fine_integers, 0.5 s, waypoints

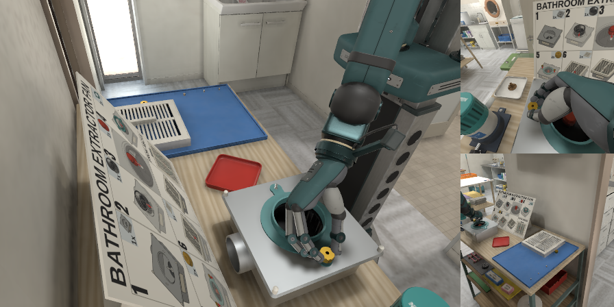R 574 395 102, 3 68 -73, 96 -23 -18, 16, tips 13 30 125, 21 60 125, 4 63 124. Base. Camera 837 544 496, -38 -67 -64, -89 45 5
57366,39452,10199,-20033,-14707,-6130,1606,1271,3025,12455,2134,6010,12495,419,6253,12449,0,0,0

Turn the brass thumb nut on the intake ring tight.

57361,39691,10131,-18919,-20307,-3754,2744,1263,2436,12456,2150,6599,12495,425,6750,12418,34,2,-2
